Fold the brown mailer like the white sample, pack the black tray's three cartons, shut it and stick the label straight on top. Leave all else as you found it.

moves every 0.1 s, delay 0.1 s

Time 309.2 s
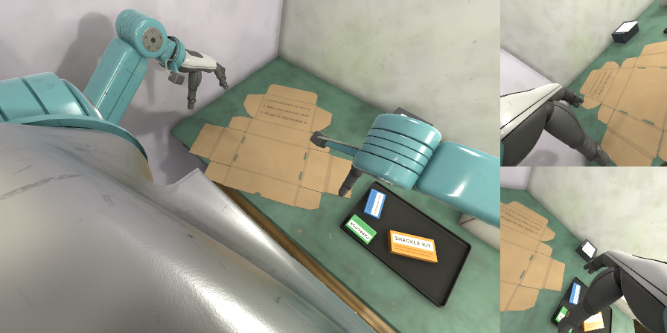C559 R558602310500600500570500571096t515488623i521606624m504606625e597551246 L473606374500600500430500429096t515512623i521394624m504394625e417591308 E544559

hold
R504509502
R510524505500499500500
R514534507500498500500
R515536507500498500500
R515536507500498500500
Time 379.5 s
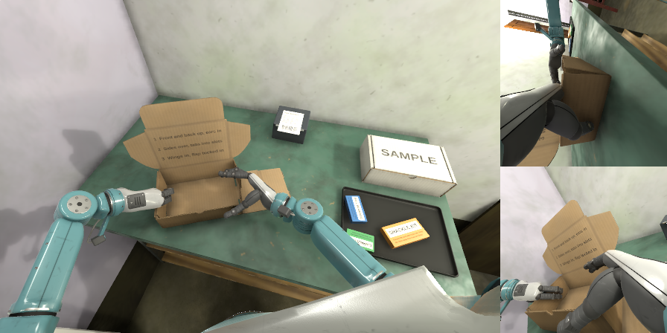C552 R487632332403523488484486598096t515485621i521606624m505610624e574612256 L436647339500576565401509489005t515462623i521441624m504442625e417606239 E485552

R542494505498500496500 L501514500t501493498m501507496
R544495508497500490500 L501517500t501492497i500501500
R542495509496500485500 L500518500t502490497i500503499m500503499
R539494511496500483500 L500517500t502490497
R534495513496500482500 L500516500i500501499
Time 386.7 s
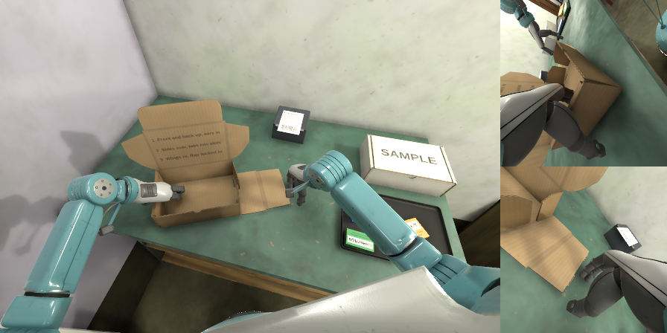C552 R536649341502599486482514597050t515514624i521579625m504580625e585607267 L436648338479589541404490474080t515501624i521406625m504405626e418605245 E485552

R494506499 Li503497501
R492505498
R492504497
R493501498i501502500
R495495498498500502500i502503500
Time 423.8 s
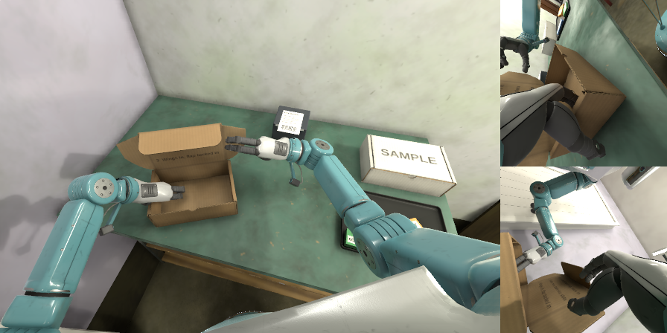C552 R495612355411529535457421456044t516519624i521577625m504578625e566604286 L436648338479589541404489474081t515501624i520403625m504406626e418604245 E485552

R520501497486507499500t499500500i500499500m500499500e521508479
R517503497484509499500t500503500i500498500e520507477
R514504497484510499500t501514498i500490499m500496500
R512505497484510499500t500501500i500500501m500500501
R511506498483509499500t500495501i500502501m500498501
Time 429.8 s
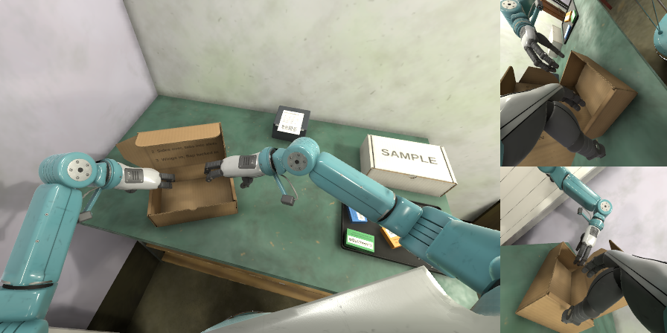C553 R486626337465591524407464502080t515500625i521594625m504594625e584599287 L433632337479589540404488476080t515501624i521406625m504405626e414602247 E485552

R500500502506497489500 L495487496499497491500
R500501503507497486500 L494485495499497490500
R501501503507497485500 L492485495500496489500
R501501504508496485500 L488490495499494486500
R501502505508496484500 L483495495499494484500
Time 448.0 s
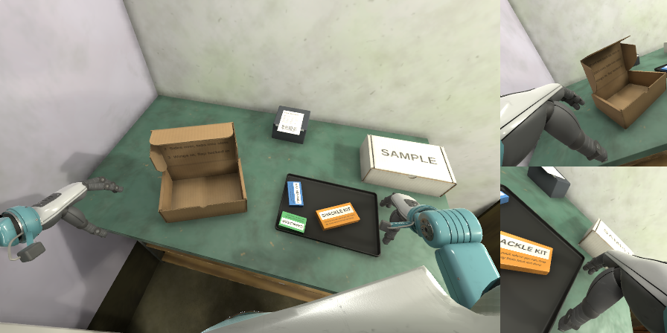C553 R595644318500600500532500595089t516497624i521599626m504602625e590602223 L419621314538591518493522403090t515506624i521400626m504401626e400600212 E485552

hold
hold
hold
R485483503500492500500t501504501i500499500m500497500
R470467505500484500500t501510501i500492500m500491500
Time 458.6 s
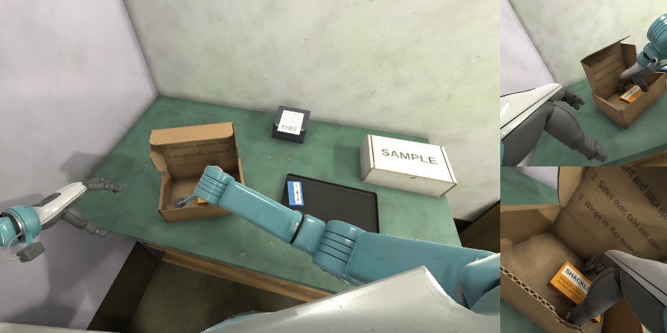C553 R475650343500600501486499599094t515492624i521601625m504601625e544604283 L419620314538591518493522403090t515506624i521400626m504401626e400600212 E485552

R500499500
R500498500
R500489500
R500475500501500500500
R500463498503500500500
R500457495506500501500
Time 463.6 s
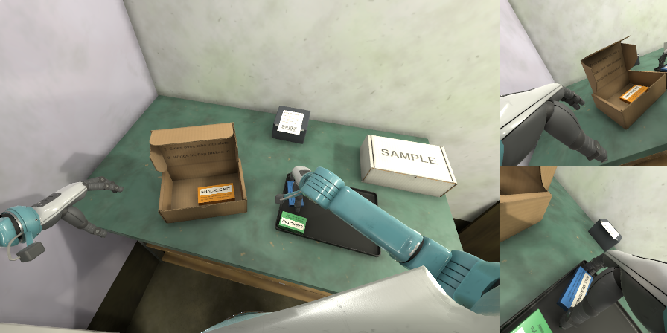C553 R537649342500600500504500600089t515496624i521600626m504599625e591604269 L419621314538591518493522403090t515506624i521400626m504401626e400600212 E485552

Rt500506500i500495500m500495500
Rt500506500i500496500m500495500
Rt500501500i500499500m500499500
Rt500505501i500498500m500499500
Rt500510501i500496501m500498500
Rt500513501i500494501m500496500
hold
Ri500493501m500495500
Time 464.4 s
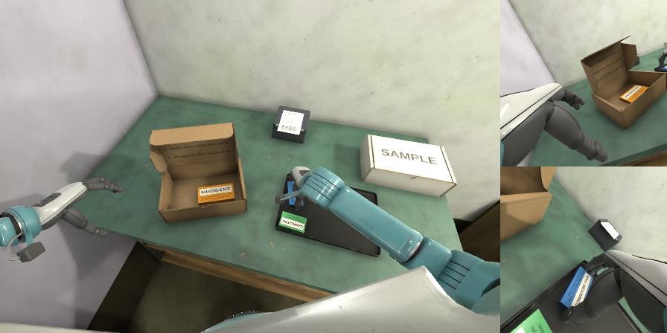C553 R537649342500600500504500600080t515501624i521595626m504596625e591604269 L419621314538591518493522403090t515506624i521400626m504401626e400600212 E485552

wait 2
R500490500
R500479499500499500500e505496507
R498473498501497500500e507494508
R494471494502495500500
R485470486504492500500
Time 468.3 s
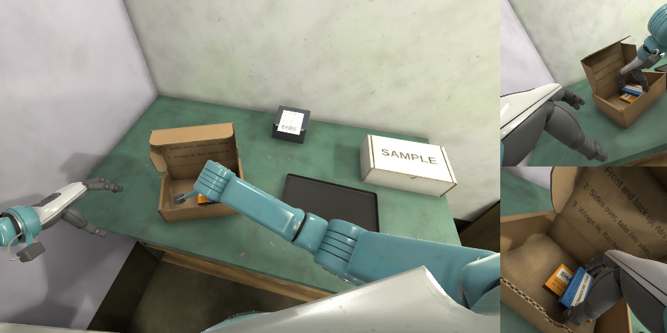C553 R476645343500600500485500599080t515500624i521595625m504595625e544604283 L419620314538591518493522403090t515506624i521400626m504401626e400600212 E485552

Rt500499500i500502500m500502500
Rt500498500i500502500m500502500
Rt500498500i500502500m500503500
Rt500494500i500504500m500504500
Ri500503500
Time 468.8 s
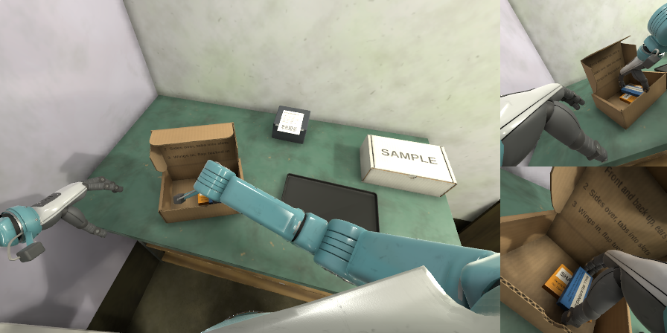C553 R476645343500600500485500599088t515496624i521599625m504599625e544604284 L419620314538591518493522403090t515506624i521400626m504401626e400600212 E485552

hold
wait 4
R500496500
R500490499501500500500
R500475498503500500500
R501463494506500500500
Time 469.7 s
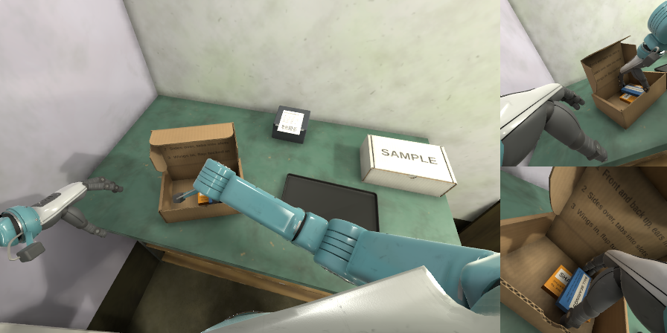C553 R476642343500600501485499599094t515492624i521601625m504601625e545603284 L419620314538591518493522403090t515506624i521400626m504401626e400600212 E485552

R504462484507500501500
R510471473507500501500
R521482466505500501500
R532490465e532511483
R544495475e541508487
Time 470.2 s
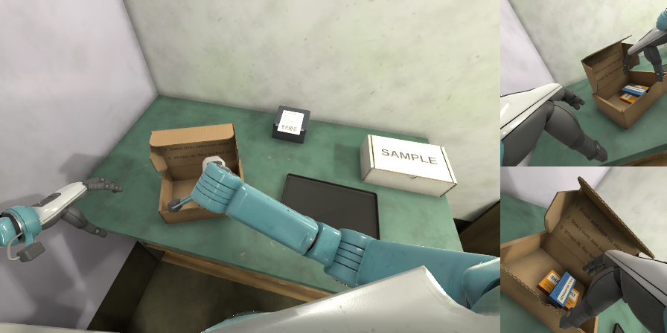C553 R482627331498599512485487598093t515493624i521601625m504601625e554608277 L419620314539591518493522403090t515506624i521400626m504401626e400600212 E485552

R551498487499500499500e546504490
R555500498498500499500e549499492
R556499505e550494494
R554499509498500499500e550490495
R551500508498501499500e546487494
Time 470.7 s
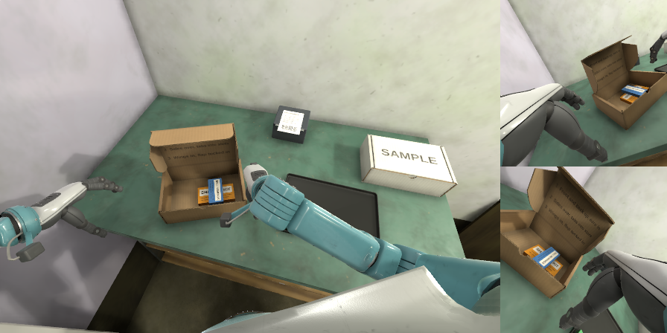C553 R509625327498599511485489598093t515493624i521601625m504601625e580607273 L419620314539591518493522403090t515506624i521400626m504401626e400600212 E485552

R541500504498505499500
R531502499498509500500
R523506495497514500500
R519510492497517500500
R514514489496519500500
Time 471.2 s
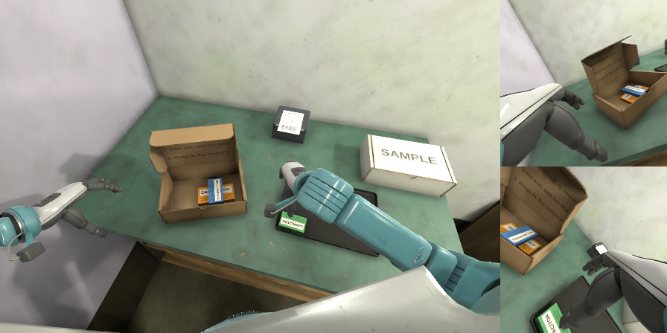C553 R528627327499600507500493600093t515493624i521601625m504601625e589605267 L419621314538591518493522403090t515506624i521400626m504401626e400600212 E485552

R511517486496519500500
R506520483497519500500
R502521482497517500500
R499514488498511500500
hold
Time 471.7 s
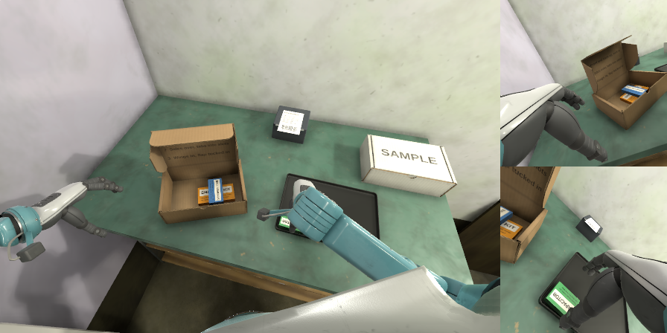C553 R532636319500600500532500595093t515493624i521601625m504601625e583609258 L419620314538591518493522403090t515506624i521400626m504401626e400600212 E485552

R500500500
hold
hold
hold
R500501500t500507500i500494500m500494500
R501503499t500512500i500488500m500488500
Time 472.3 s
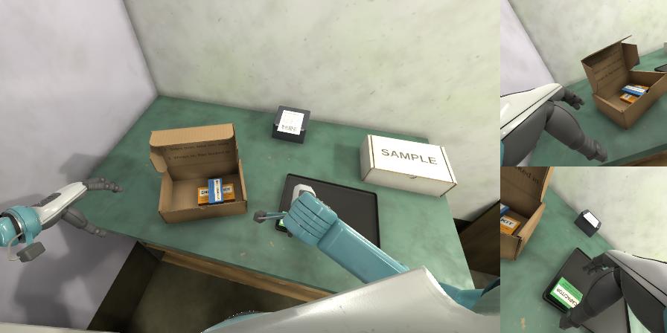C553 R531637319500600500534500594091t515494624i521599626m504600625e583609258 L419621314538591518493522403090t515506624i521400626m504401626e400600212 E485552

R501505499t500513500i500488500m500488500e503499501
R501506499t500504500i500498500m500498500
R500506499t500506500i500497500m500498500
R500507499t500504500m500498500
R500508499i500496500m500495500
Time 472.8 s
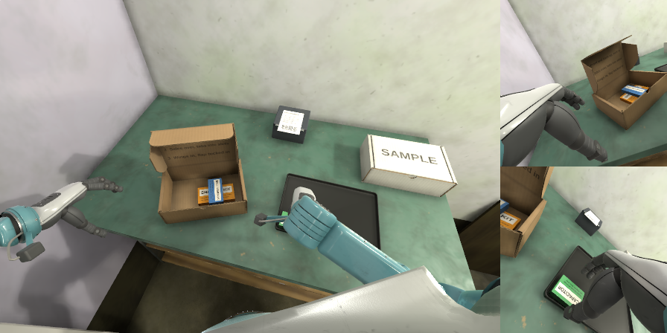C553 R532640318500600500534500594067t515507624i521588625m504590625e584609257 L419620314538591518493522403090t515506624i521400626m504401626e400600212 E485552

R500509500t499500500i500501500m500499500
R500510500t500504500i500497500m500499500
R500512500t500501500i500498500m500498500
R500512500t500503500i500498500m500499500
R500511500t500499500i500499500m500498500
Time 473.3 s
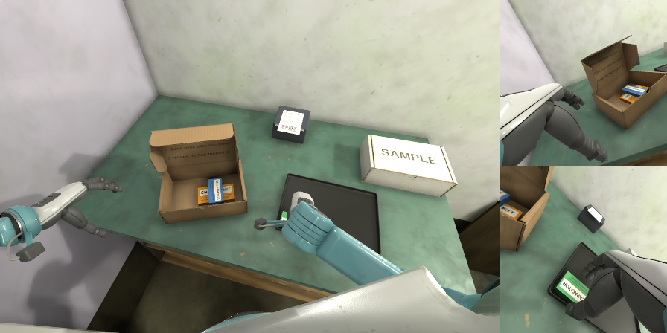C553 R532646318500600500534500594061t515510624i521585626m504586625e585609255 L419620314538591518493522403090t515506624i521400626m504401626e400600212 E485552

R501507502
R502502505
R504500510
R505500515
R507500519
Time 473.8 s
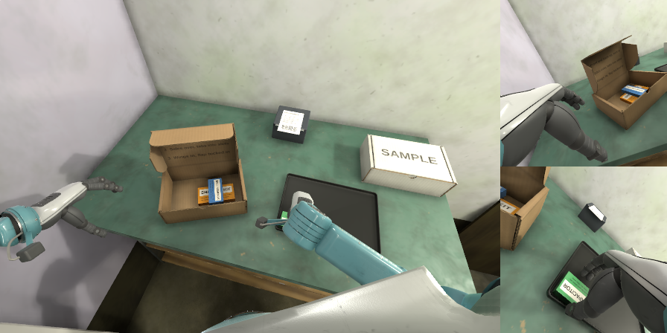C553 R533647322500600500534500594062t515508624i521585626m504585625e585609257 L419620314538591518493522403090t515506624i521400626m504401626e400600212 E485552

R507500520
R505500513
hold
hold
Rt500502500
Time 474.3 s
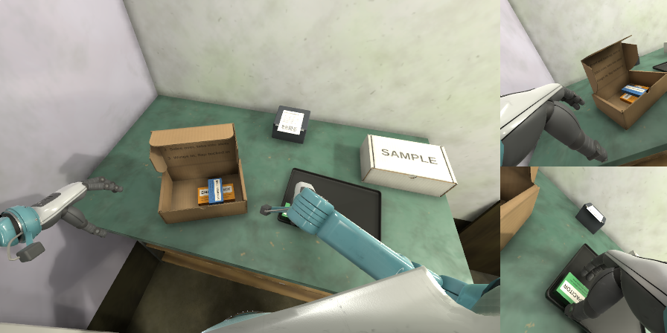C553 R535647327500600500534500594062t515508624i521585626m504585625e585608260 L419620314538591518493522403090t515506624i521400626m504401626e400600212 E485552

hold
R500500500t500497500i500504500m500503500
R501499501498501500500t500490500i500509500m500509500
R501499502496500501500t500488500
R501500504495500502500t500492500e501498508
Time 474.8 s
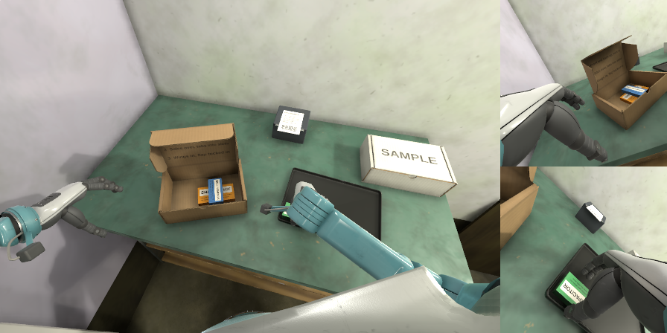C553 R535647328499600498534503594077t515501625i521592626m504592625e585608261 L419620314538591518493522403090t515506624i521400626m504401626e400600212 E485552

R502501504495500502500t500498500
R501502504495500502500
R501503503495500502500
R501503503496500502500
R500502502497500501500
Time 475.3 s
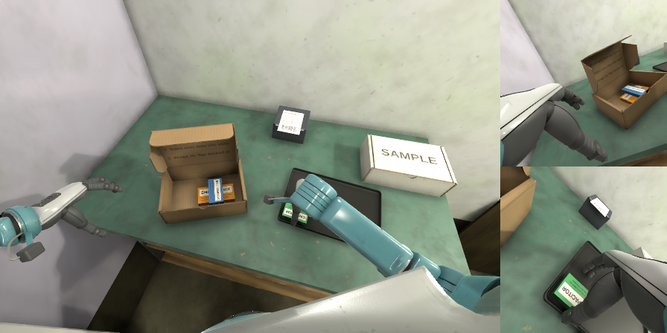C553 R536648329496599489534512593080t515499624i521594626m504594625e585608264 L419620314538591518493522403090t515506624i521400626m504401626e400600212 E485552

hold
R500502500499500500500
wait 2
R499502499498500501500t500503500i500497500m501497501
R499502498t500508500i500492500m501491501
R499502498498500501500t500511500i500489500m500488500
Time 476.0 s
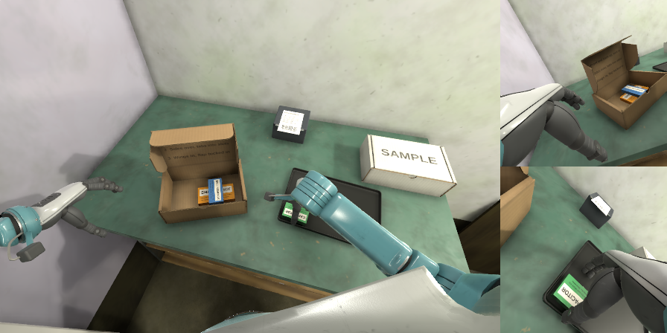C553 R536648330495599487534514593077t515500625i521592626m504593625e585608265 L419620314538591518493522403090t515506624i521400626m504401626e400600212 E485552

R499503497497500501500t500511500i500489500m500488500
R499502498t500510500i500496500m500495500
R499502497498500500500t500503500i500495500m500496500
R499502497497500500500t500503500i500496500
R498502497t500500499i500498500m500499500
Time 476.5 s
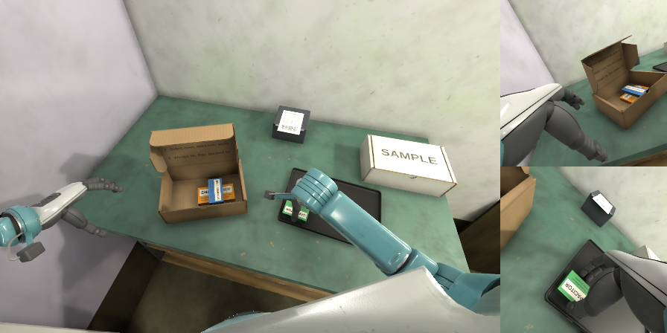C553 R535648329494599484534517593053t515513625i521582625m504580625e584608265 L419620314538591518493522403090t515506624i521400626m504401626e400600212 E485552

R499503498498500501500t500505500i500496500m500498500
R499503498498500501500t500510499i500493499m500496499
R498503497497499501500t500510499i500492499
R498502497t500498500i500501500m500501500
R499502498498500500500t500495501
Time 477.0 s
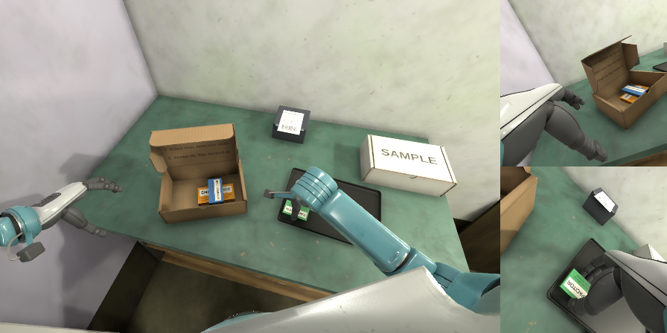C553 R535648328493598481533520592042t515519624i521577625m504577625e584608265 L419620314538591518493522403090t515506624i521400626m504401626e400600212 E485552

Rt500494501m500503501
Rt500497500m500501500
Rt500500499i500503501
Rt500501500
R501502501t500501500
R502503504
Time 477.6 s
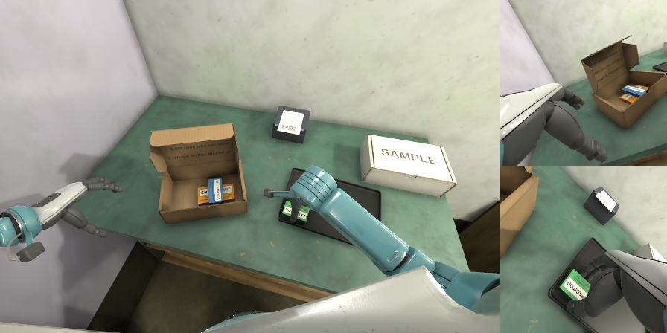C553 R534648328493598480534521592049t515515624i521577625m504579625e583608265 L419620314538591518493522403090t515506624i521400626m504401626e400600212 E485552

R503503507500500500500
R504503507i501506501
hold
Ri501507501
R501503500500500499500i500508500
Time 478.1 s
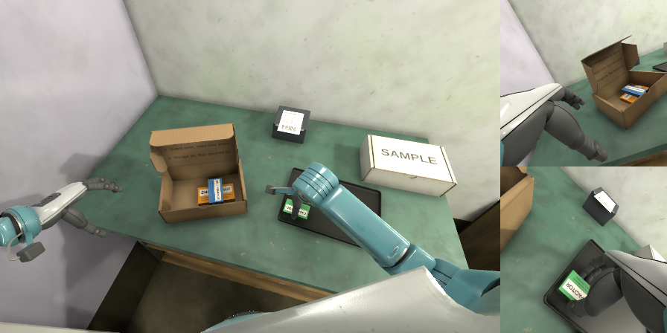C552 R535648330492598481533521592047t515515624i521576626m504579625e584608266 L419620314538591518493522403090t515506624i521400626m504401626e400600212 E485552

Ri500509500
hold
Rt500499500i500510500m500501500
R501503499503501499500
R500503498506502497500i500509500
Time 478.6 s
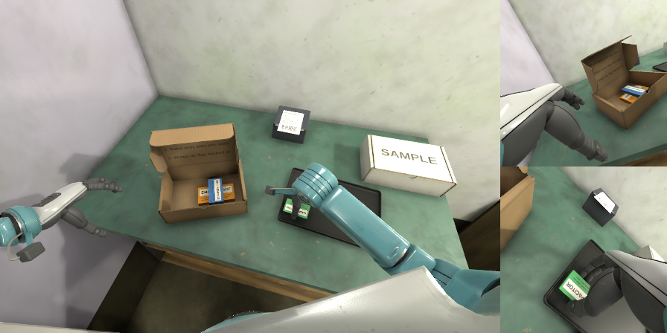C553 R535648330493598483534518592051t515514624i521580625m504579625e584608266 L419620314538591518493522403090t515506624i521400626m504401626e400600212 E485552

R500503497508502496500
R499503496509501496500
R499503496509501496500i500502500
R499502497508502497500i500499500
R499501498i500496500
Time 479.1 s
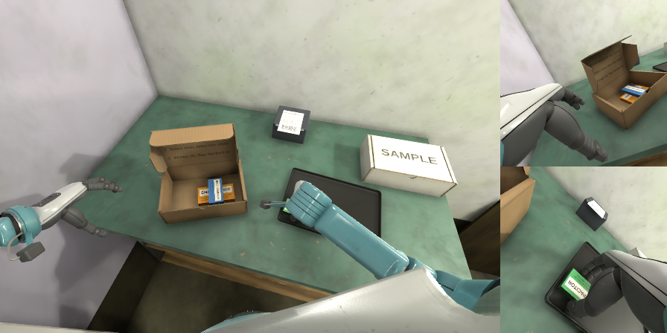C553 R535649329500600499537501593054t515514624i521587625m504580625e584609261 L419620314538591518493522403090t515506624i521400626m504401626e400600212 E485552

R500500499502500500500i500494500
hold
R500500500i500497500
Rt500502500i500498500m500498500
Rt500505500i500495500m500496500
Ri500495500m500496500
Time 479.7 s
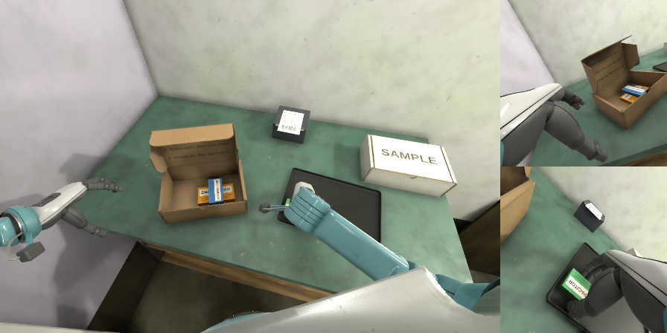C553 R535649329500600501537500593048t515515624i521579625m504578625e584609260 L419620314538591518493522403090t515506624i521400626m504401626e400600212 E485552

Rt500504500i500495500m500496500
Rt500504500i500495500m500496500
Rt500499500i500498500m500501500
Rt500504500m501500500
Rt501508499i500497500m500499500
Rt501512498i500494499m500497499
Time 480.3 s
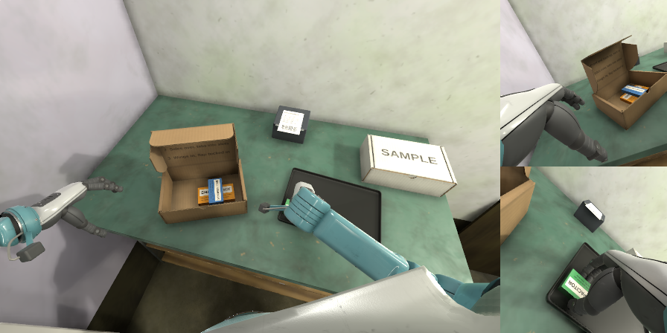C553 R535649329500600501537500593043t515518625i521575625m504576625e584609260 L419620314538591518493522403090t515506624i521400626m504401626e400600212 E485552

Rt501510498
Rt500511498i499492498m500495499
hold
hold
R497500491
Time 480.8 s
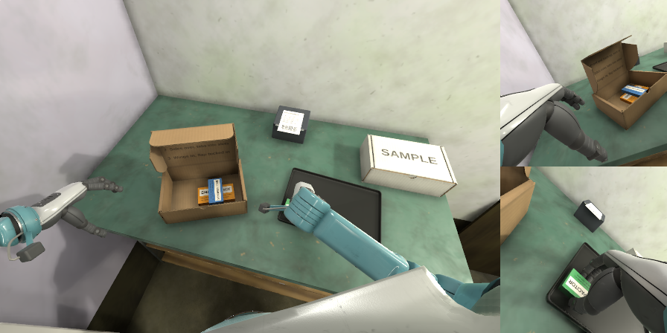C553 R535649329500600501537500593040t515520624i521574625m504575625e584609260 L419620314538591518493522403090t515506624i521400626m504401626e400600212 E485552

R495500483
R494500482
R496500487e500500496
R498499493
R499496497
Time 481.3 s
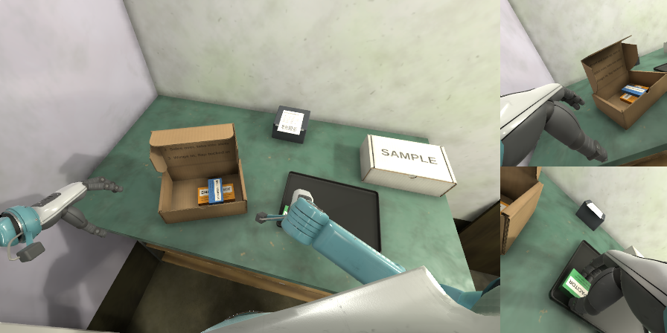C553 R533649322500600501537500593040t515520624i521574625m504575625e584609257 L419620314538591518493522403090t515506624i521400626m504401626e400600212 E485552

R500487501
R501479504500499499500
R501476506501494499500
R499475506502489500500
R496476506502484500500
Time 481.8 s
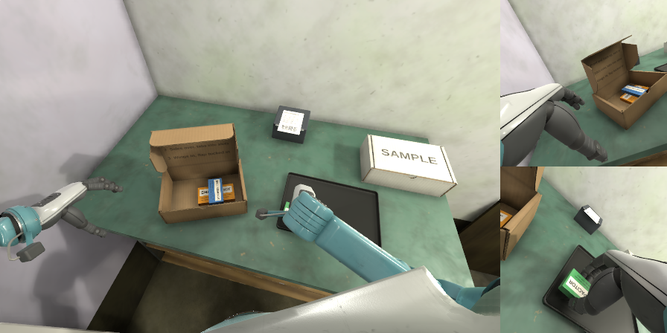C553 R533640323500600502532498595040t515520624i521574625m504575625e586608260 L419620314538591518493522403090t515506624i521400626m504401626e400600212 E485552

R492477506503482500500
R488479507503481499500
R485480508503481499500e508492519
R482481508503481500500e506492520
R481483507503482500500
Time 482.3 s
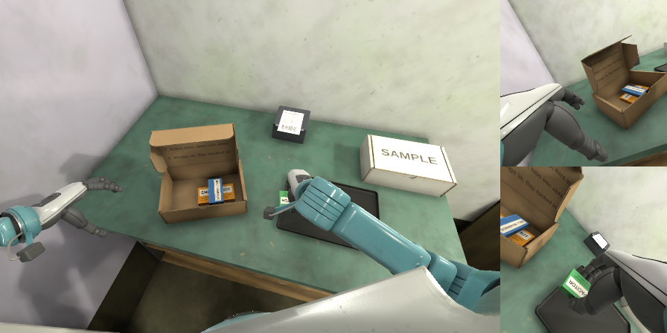C553 R528629327500600507499493600040t515520624i521574625m504575625e591604269 L419620314538591518493522403090t515506624i521400626m504401626e400600212 E485552

R487490505502489500500
R495497502
hold
hold
hold
hold
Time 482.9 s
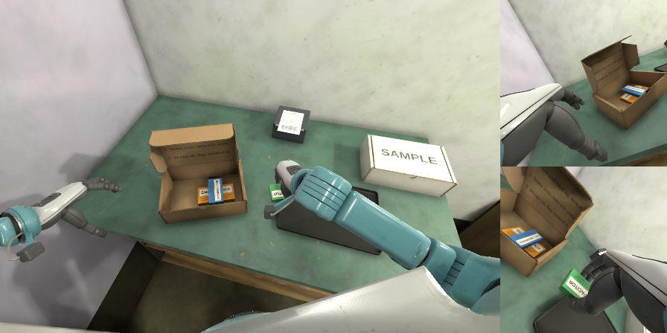C553 R523625329499600509486491599040t515520624i521574625m504575625e590603271 L419620314538591518493522403090t515506624i521400626m504401626e400600212 E485552

R479500492
R458500484501500500500
R447500485
R447500491502500500500
R449501498e453504509
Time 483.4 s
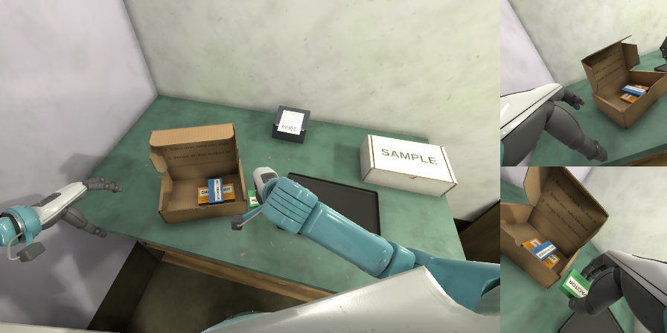C553 R504626324499599511486489598040t515520624i521574625m504575625e572609272 L419620314538591518493522403090t515506624i521400626m504401626e400600212 E485552

R450502504501500501500e456500511
R451502513
R454503521
R464505530
R475509534499500500500
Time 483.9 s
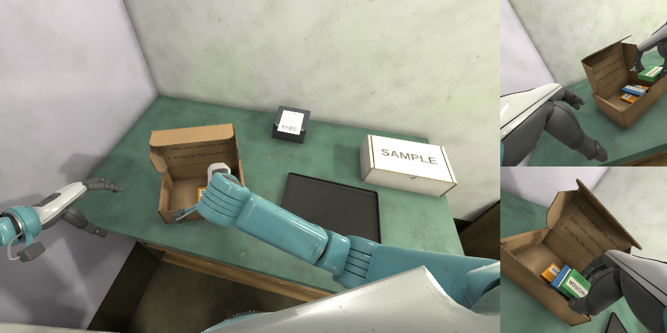C553 R479627332499599512486488598040t515520624i521574625m504575625e549606280 L419621314538591518493522403090t515506624i521400626m504401626e400600212 E485552

R486516529496500500500
R494522521493500500500
R499526513493500500500
R501526507494500500500
R501519503
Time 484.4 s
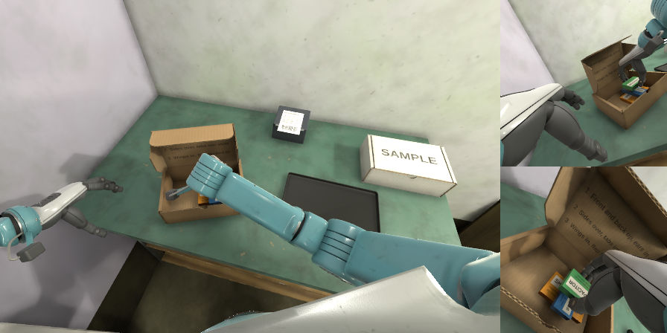C553 R475639342500600501486499599040t515520624i521574625m504575625e543603284 L419620314538591518493522403090t515506624i521400626m504401626e400600212 E485552

R500511501499500500500
hold
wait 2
Rt500505500i500496500m500498500
Rt499500500i500499500m500499500
Rt500499500i500501500m500501500
